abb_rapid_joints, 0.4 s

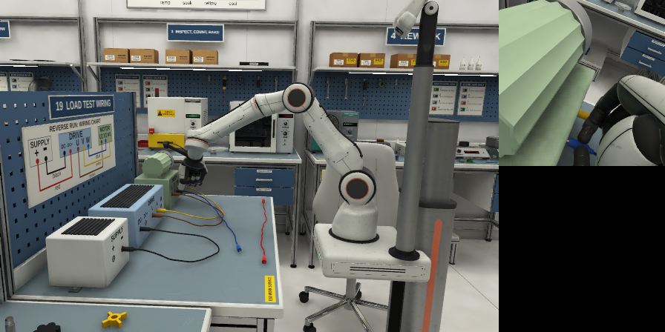R joints 13 30 89 -62 52 98, 733 -263 47, 29 0 -96, 3 -100 1, 0, tips 24 53 154, 26 78 157, 9 64 89, -14 61 79, -32 60 72. Torso joints 444. Base. Camera 356 1267 467, 6 -98 -19, -100 -6 2
MoveAbsJ [12.9,30.4,89.4,-62.1,52.3,98.0], vmax, fine, tool0;
g_MoveTo 0.0;
Set_thumb [23.6,53.1,154.3];
Set_index [26.0,77.8,157.1];
Set_middle [9.5,64.1,89.0];
Set_ring [-14.0,61.4,78.9];
Set_little [-31.6,59.6,71.6];
Set_torso [443.9];
Set_base [0.0,0.0,0.0];

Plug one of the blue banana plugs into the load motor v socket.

MoveAbsJ [12.6,31.6,87.4,-61.8,53.0,97.1], vmax, fine, tool0;
Set_thumb [27.6,76.1,141.3];
Set_index [30.8,55.4,142.9];
Set_middle [9.5,64.1,89.1];
Set_ring [-14.2,61.4,78.2];
Set_little [-31.0,59.6,71.9];
Set_base [0.1,0.0,0.0];
